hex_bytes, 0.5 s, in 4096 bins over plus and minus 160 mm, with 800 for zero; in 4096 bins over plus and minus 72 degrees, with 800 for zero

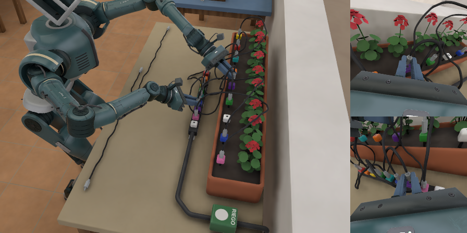R 83 915 1014, 85 47 25, 28 0 -96, 13. L 227 832 1084, 69 45 -57, -64 0 -77, 13. Base. Camera 1000, 0 70 71, 100 0 0

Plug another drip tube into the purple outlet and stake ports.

7317F2869800800800FF0735813865801801800FF8800800800
